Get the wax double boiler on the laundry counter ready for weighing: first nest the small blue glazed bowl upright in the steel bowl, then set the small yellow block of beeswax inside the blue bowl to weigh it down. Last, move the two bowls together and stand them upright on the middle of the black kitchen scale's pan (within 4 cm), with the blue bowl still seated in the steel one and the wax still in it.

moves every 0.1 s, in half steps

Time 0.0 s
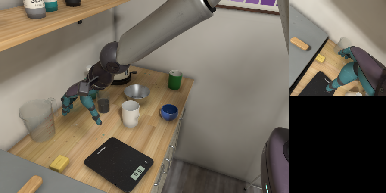C534 R456604373500600500406500535096t515488623i521606624m504606625r487607622l472604602e549495350

R503498501
Rm500498500
Ri498500500m500481499r500489501l500498501
Ri496500500m500456485r500458494l502476507
Ri495500500m502446462r502437467l506446496
Rm502460457r503451448l507440468
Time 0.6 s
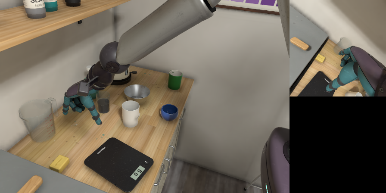C534 R456604373500600500406500535080t515488623i517606624m504560608r488561612l474575609e549495350

Ri498500500m502484470l505463455
Rl501490466
Rm500499494
Rt500501500i500499500m500500496r500501495l500501494
R512504510t500506502i500494502m500500497
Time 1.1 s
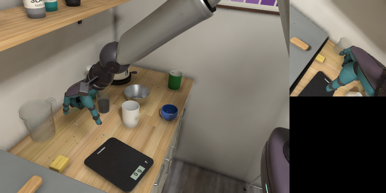C534 R456604373500600500406500535071t515488623i515605624m506543576r490540569l478538562e549495350

R529512526502502499500t500523504i500478504m500500497r500500496l501500497
R551522548504504498500t500501500i500499500m500500499r500500499l500500499
R570530568504506498500t500495499
R584536583505506497500m500500501
R589540590505506497500i500504499
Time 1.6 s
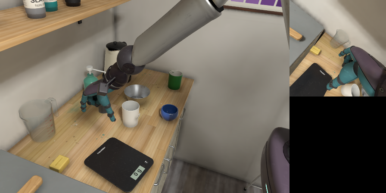C534 R466609383501600502407500537065t515492624i515601625m506544574r490540566l478539559e552495354

R593540592505506497500
R593542592505506497500
R594542594505506497500
R595542591505506497500
R595542591505508497500
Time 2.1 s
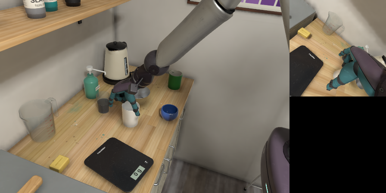C534 R487619405504600506409501542067t515491624i515603624m506544574r490540566l478539559e558496365

R595542591507508496500
R593542592507508496500
R593544592507506496500
R593542592505506497500
R593542592505506497500
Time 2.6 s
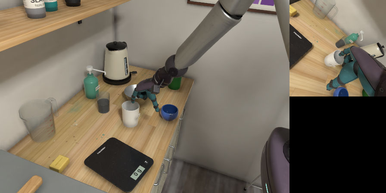C534 R504627422506599510411501546067t515491624i515603624m506544574r490540566l478539559e565501378

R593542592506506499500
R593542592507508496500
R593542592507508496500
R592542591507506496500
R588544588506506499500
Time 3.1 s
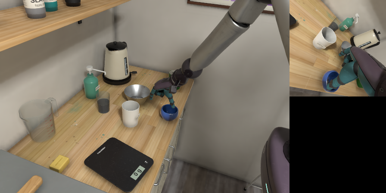C534 R526637444509598515414501550067t515491624i515603624m506544574r490540566l478539559e576509391

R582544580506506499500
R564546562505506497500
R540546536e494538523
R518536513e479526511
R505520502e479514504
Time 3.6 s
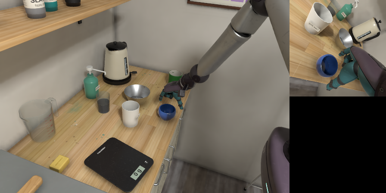C534 R536646454511598517415501553067t515491624i515603624m506544574r490540566l478539559e582518399

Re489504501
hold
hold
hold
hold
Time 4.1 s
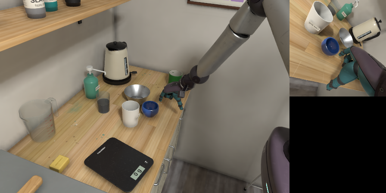C534 R536647455511598517415500553067t515491624i515603624m506544574r490540566l478539559e581519399

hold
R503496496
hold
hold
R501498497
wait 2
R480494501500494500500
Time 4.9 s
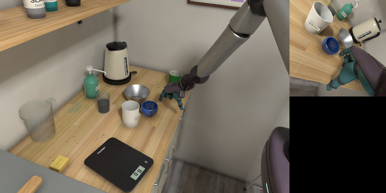C534 R536647454511598517415500553067t515491624i515603624m506544574r490540566l478539559e580518399

R456488506500488500500
R424482513501478502500
R403478517501472502500
R396478520501470502500
R405484520501470502500
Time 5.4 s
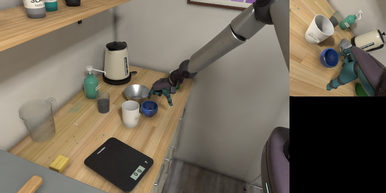C534 R521644457508598518408500540067t515491624i515603625m506544574r490540566l478539559e590526405

R434502515501476502500
R463518507501482502500
R487520502
hold
hold
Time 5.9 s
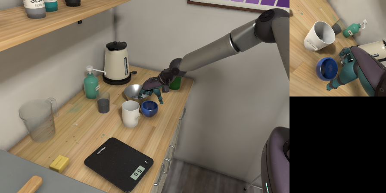C534 R512646459506598520404500528067t515491624i515603624m506544574r490540566l478539559e596540410

hold
hold
R501512497
R501526497
R499538498
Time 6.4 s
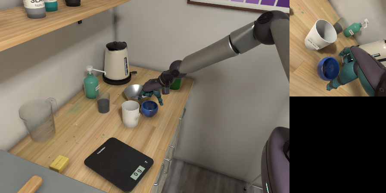C534 R512649459505598520404500528067t515491624i515603624m506544574r490540566l478539559e596541410

R499538498
R498534496
R501528497
R503518496
R502508499
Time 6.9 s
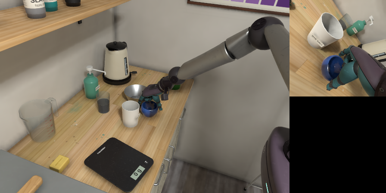C534 R512655459505598519404500528067t515491624i515603624m506544574r490540566l478539559e594546411

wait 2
R501498497
hold
Rt500505500i500492501
hold
Rt500505500i500493500
Rt500505500i500495500
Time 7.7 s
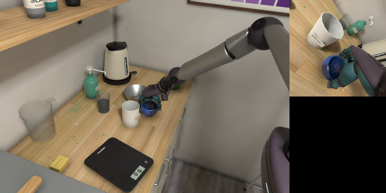C534 R511656459505598520404500528058t515496624i515595625m506544574r490540566l478539559e593546411

Rt500505500i500495500
Rt500505500i500499500
Rt500502500
Rt500507501i500492501m500500499r500500499
Rt500514501i500484501m500500497r500500497l501501498
Rt500520500i501478500l501501497
R507486496m500500497r500500497
R516468492m500500497r500500497l501500498
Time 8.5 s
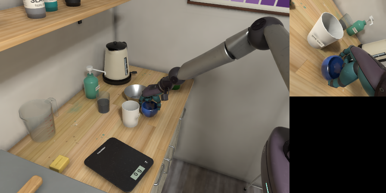C534 R512655459505598520404500528050t515502625i515590626m506544571r490540563l479540557e594546411

R531438491500502500500m500500497r500500497l500500498
R547414490500504500500m500500497r500500497l500500498
R532402511500506500500
R494410541500508500500m500500497r500501497l500501498
R451420571500508500500
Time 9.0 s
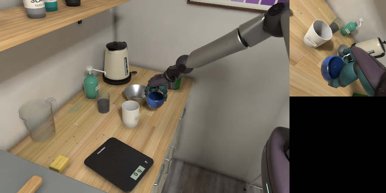C534 R517640461506598520405499531050t515502625i515590626m506544567r490540559l479540554e600534408

R425430587499508498500m500500497l500501498
R417436593500508500500r499501498l500501498
R415440594500510500500t501519500m500501498
R422466586500510500500
R436510570502510499500r500502499
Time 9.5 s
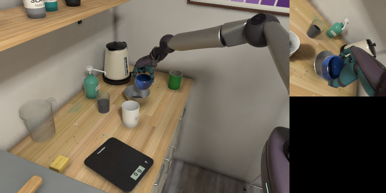C534 R500627480508598518407500537050t515502625i515590626m506545563r490542556l478541551e587545410

R458546546502508499500
R478558524503506501500
R493544508
R500524500
hold
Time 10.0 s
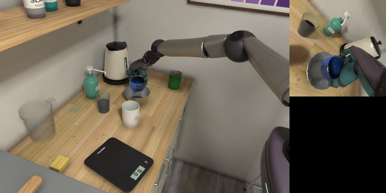C534 R495637487508598518409500541050t515502625i515590626m506545563r490543555l478542551e577557410

hold
R501498497
hold
R501500497
R499518498
R499540498
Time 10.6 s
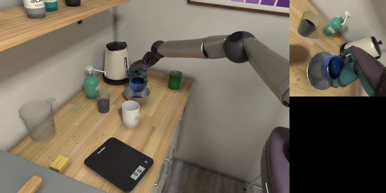C534 R495638487508598519409500541050t515502625i515590626m506545563r490543555l478542551e577558410

R498562496
R498570496
R500562496
R501550497e488548495
R501536497e491540496
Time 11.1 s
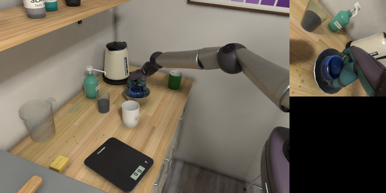C534 R494651487508598519409500541050t515502625i515590626m506545563r490543555l478542551e574568409

R501528497
R501516497
hold
hold
hold
R503502496t501510500i500490500
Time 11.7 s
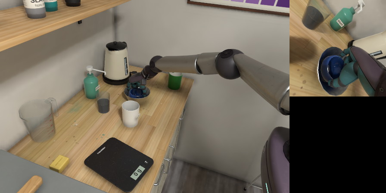C534 R494655487508598519409500541051t515501624i515590626m506545563r490543555l478542551e573571408

Rt501500500i501500500
Rt500498500i500502500
Rt500496500i500504500
Rt500494500i500506500m500499503r500499502l500499501
Rt500496500i500506500m500500506r500496504l501497503
Ri500503500m500500506r500499505l501498505
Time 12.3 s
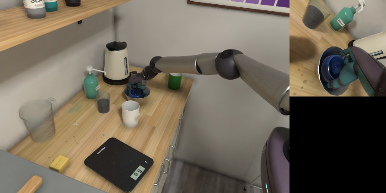C534 R494655487508598519409500541059t515496625i515597626m506544566r490541557l478540552e573572408

Rm500500506r500499503
Rt500498500i500502500m500499505r500501505l500500502
Rm500499504l500501503
Rt500497499i500503499
R503498496t500499500r500499503l501500503
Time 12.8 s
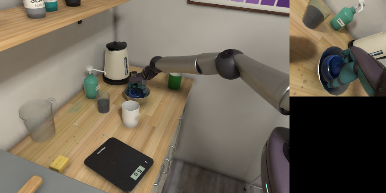C534 R494655487508598519409500541058t515497625i515597626m506543573r490541564l478540557e573572408

R503486496t500507501i500495501m500500499r500499500l501500500
R503464496t500506501i500497501m500500497r500500498l500500499
R502436499498500501500r500500497l500500498
R500414500496500502500t500503501i500499500m500500497l500500498
R496404491493500504500t500504500i500498500m500500497r500500498l500500498
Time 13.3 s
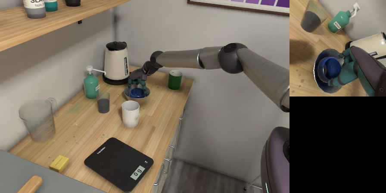C534 R495647487508598518409500541051t515502626i515592627m506543571r490541563l479540557e575565410

R486396476487498504500t500504500i500497500r500501498l500501498
R470412448483498506500t500495499i500505499m500500505r500500504l500499503
R453446419479498508500t500490498i500509498r500500502l500500503
R441480395479498508500r500500502l500500502e501468497
R434498385479498508500t500495499r500500502l501500501e496480496
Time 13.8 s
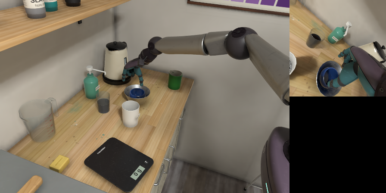C534 R487633475503600507408500540059t515496624i515598626m506543574r490541564l478540558e577554410

R433502384481498507500
R432504382481498507500
R432506382481498507500
R432506382479498508500
R433506384479498508500
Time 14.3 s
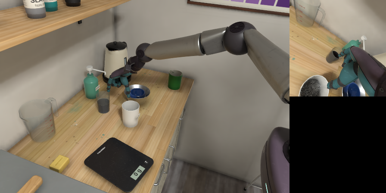C534 R474634453499600494408501539061t515494624i515599625m506543574r490541566l479539559e573549408

R433504384480498510500
R433504384482498509500e468504489
R433504384482498509500e465508488
R433506384481496507500
R430506383479496508500
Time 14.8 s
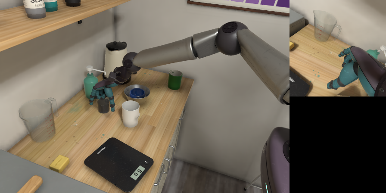C534 R458635426492598479407501537061t515494624i515599625m506543574r490541566l479539559e566549405

R430506383479498508500
R433508384479498508500
R433506384481498507500
R433506384482498509500
R434510385480498510500
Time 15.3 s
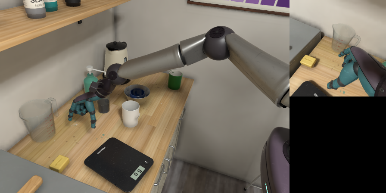C534 R443637401488593465406501535061t515494624i515599625m506543574r490541566l479539559e556552401

R436522389480498510500e449550474
R446544404479498508500e457572477
R458568429481498507500e467594478
R476578456483500506500e483598484
R489572479489500505500e494586487
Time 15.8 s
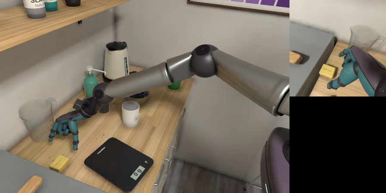C534 R432647382484586452406501533061t515495624i515599625m506543574r490541566l479539559e548566396

R499548494494500505500
R502526499
hold
R502500499500500500500
hold
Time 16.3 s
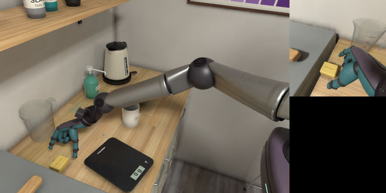C534 R431653382482585450406500533061t515495624i515599625m506543574r490541566l479539559e548574395

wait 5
R503496501
hold
hold
R502498499
hold
R502502499t500507500i500494500
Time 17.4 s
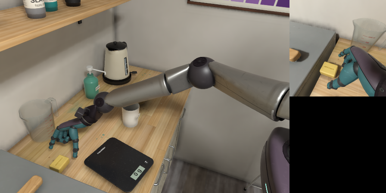C534 R431653382482585450406500533061t515495624i515599625m506543574r490541566l479539559e548574395

R501514497t500512500i500488500
R499526494t500502500i500499500
R498536492t500508500i500493500m500500498r500500499l500500499
R498538492t500502500i500498500m500501500r500499500l500500501
R499534494t500510500i500490500m500500499r500500499l500500499
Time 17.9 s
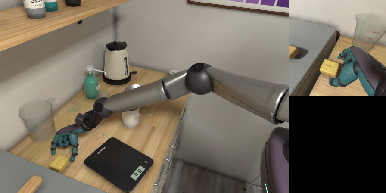C534 R431659381482585450406500533045t515506625i515588626m506544574r490540566l479539559e547578393

R500528496t500501500i500499500m500500501r500500501l500500501
R501518497t500505500i500495500m500499500r499500500l500500499
Rt500498500i500502500m500500501r500500501l500500501
R501502497500498500500
hold
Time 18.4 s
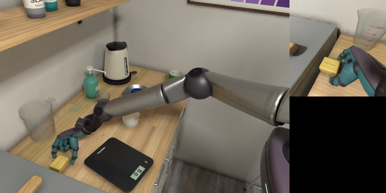C534 R430662380483585450406500533042t515508625i515586626m506543574r490540566l479539560e546582392

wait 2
Rt500504500i500497500
hold
Rt500504500
Rt500503500i500497500
Rt500503500i500497500
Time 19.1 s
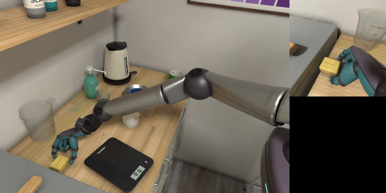C534 R430662380483585450405500532037t515511625i515584626m506544575r490540566l479539560e546582392

Rt500503500i500497500
Rt500503500i500496500
Rt500503500i500495500
Rt500504500i500495500
Rt500504500i500494500
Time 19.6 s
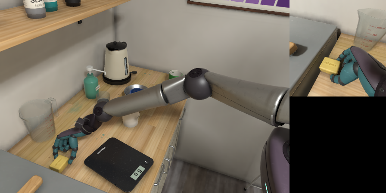C534 R430662380483585450405500532027t515517625i515576626m506544574r490540566l479539560e546582392

Rt500504500i500493500
Rt500501499i500497499
Rt501506499i501493498m500500499r500500499l500500499
Rt501512498i501488497m500500497r500500497l501500497
Rt501516497i501486497
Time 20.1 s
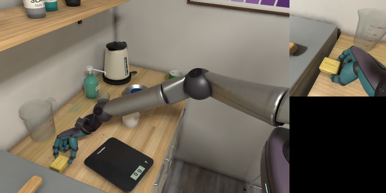C534 R430662380483585450405500532025t515518624i515573625m506544572r490540564l479539558e546582392

Rm500500497r500500497l501501497
R502484499500502500500i502486498m500500497r500500497l501500497
R502460499504502498500m500500497l500500498
R507434510507506496500t501514498i502485497m500500497r500500497l500500498
R519416529513508491500
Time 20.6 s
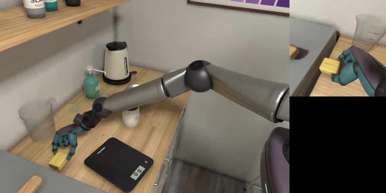C534 R430657380483586451406500534025t515519624i516574626m506544568r491540561l479540555e546576393

R537418556518512487500m500500497r499500497l500501498
R553434585521516483500
R565452604521516483500i501486497m500500497r500501498l500501498e523400511
R570462613522516482500e524418508
R570464615522516482500e525428505
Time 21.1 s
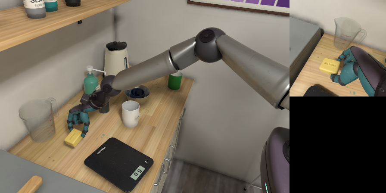C534 R442644400489594467411505545025t515518624i515573625m506544564r490541557l479541552e549552396

R570464613522516482500m500501498r499501499l500501499e521434501
R570464613522516482500e520442499
R570464613522516482500
R568464614522516482500r500502499
R568464614522516482500
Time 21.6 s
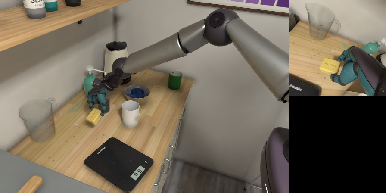C534 R457637425498599483418508556025t515518624i515573625m506545562r490543556l478542551e554539396

R568464614522516482500
R570464613522516482500
R570464613522516482500
R568464614522516482500e506488499
R568466614522516482500e507496501
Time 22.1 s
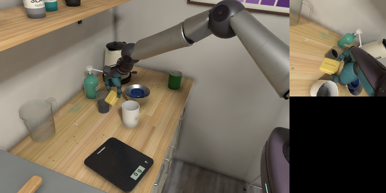C534 R471630450510600498426508567025t515518624i515573625m506545562r490543556l478542551e556533395

R568466614523516484500e504502503
R570466613523518484500e499506503
R567464612523516484500e497512504
R569474611524518481500e496524504
R570490610524518481500e488540508
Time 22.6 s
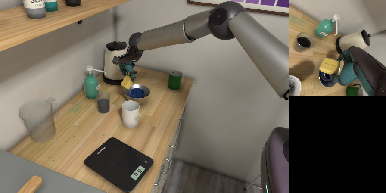C534 R485624472521597511435505575025t515518624i515573625m506545562r490543556l478542551e556534396

R569516598524518481500
R562544579522514482500
R551560553518512487500
R535560530513508491500
R521544514509506496500
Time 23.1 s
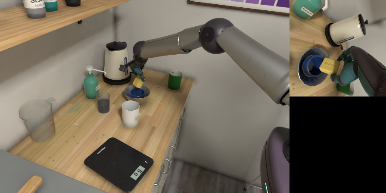C534 R498633489534592522444501583025t515518624i515573625m506545562r490543556l478542551e553545398

R511524504505502497500
hold
hold
hold
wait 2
R501520497
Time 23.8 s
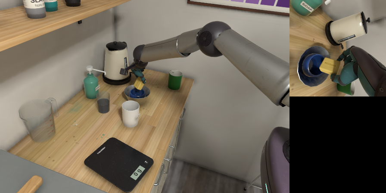C534 R499636490535591523444500583025t515518624i515573625m506545562r490543556l478542551e552548397

R500544496
R498558492
R494556492
R491546491
R493542490
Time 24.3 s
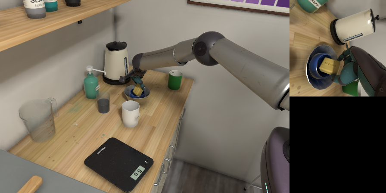C534 R498646489535591523444500583025t515518624i515573625m506545562r490543556l478542551e550556397

R493532490
R494526492
hold
hold
hold
